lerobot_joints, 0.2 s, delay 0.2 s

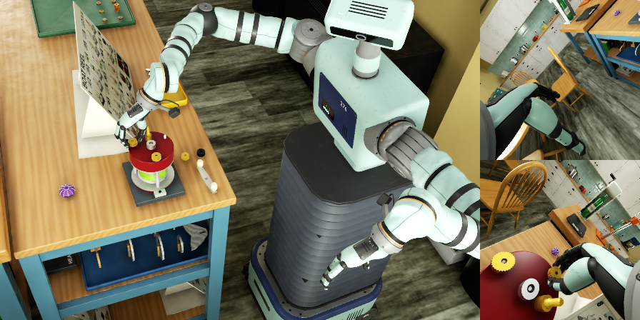R joints 94 55 -73 90 88 -82 83, 630 -154 155, -1 -1 -100, 100 1 -1, 17, tips 14 25 104, 21 56 106, 5 54 105. L joints -28 84 66 123 121 -99 52, 356 448 249, 0 0 -100, -100 0 0, 81, tips 13 10 103, 18 -89 104, 3 -90 105. Torso joints 214. Base. Camera 854 865 1188, -33 -60 -73, -91 40 8
{"right_j1.pos": 93.5, "right_j2.pos": 55.1, "right_j3.pos": -73.1, "right_j4.pos": 89.5, "right_j5.pos": 88.3, "right_j6.pos": -82.3, "right_j7.pos": 82.9, "right_grip.pos": 22, "right_thumb_x.pos": 13.9, "right_thumb_y.pos": 25.3, "right_thumb_z.pos": 104.2, "right_index_x.pos": 20.6, "right_index_y.pos": 56.4, "right_index_z.pos": 105.5, "right_middle_x.pos": 5.2, "right_middle_y.pos": 54.3, "right_middle_z.pos": 105.2, "left_j1.pos": -27.9, "left_j2.pos": 83.6, "left_j3.pos": 65.9, "left_j4.pos": 122.8, "left_j5.pos": 121.2, "left_j6.pos": -98.5, "left_j7.pos": 52.3, "left_grip.pos": 100, "left_thumb_x.pos": 12.7, "left_thumb_y.pos": 10.3, "left_thumb_z.pos": 103.3, "left_index_x.pos": 17.8, "left_index_y.pos": -89.0, "left_index_z.pos": 104.3, "left_middle_x.pos": 3.4, "left_middle_y.pos": -89.5, "left_middle_z.pos": 105.3, "t1.pos": 213.7, "forward.pos": 0.0, "left.pos": 0.0, "turn_left.pos": 0.0}

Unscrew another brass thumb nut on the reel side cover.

{"right_j1.pos": 84.1, "right_j2.pos": 53.0, "right_j3.pos": -57.3, "right_j4.pos": 73.2, "right_j5.pos": 118.8, "right_j6.pos": -75.9, "right_j7.pos": 0.6, "right_grip.pos": 4, "right_thumb_x.pos": 13.1, "right_thumb_y.pos": 30.3, "right_thumb_z.pos": 102.5, "right_index_x.pos": 19.0, "right_index_y.pos": 50.3, "right_index_z.pos": 104.1, "right_middle_x.pos": 5.2, "right_middle_y.pos": 51.8, "right_middle_z.pos": 104.5, "left_j1.pos": -27.9, "left_j2.pos": 83.5, "left_j3.pos": 66.0, "left_j4.pos": 122.9, "left_j5.pos": 121.2, "left_j6.pos": -98.7, "left_j7.pos": 52.4, "left_grip.pos": 100, "left_thumb_x.pos": 12.7, "left_thumb_y.pos": 10.3, "left_thumb_z.pos": 103.3, "left_index_x.pos": 17.8, "left_index_y.pos": -89.0, "left_index_z.pos": 104.3, "left_middle_x.pos": 3.4, "left_middle_y.pos": -89.5, "left_middle_z.pos": 105.3, "t1.pos": 213.7, "forward.pos": -0.1, "left.pos": 0.0, "turn_left.pos": 0.0}
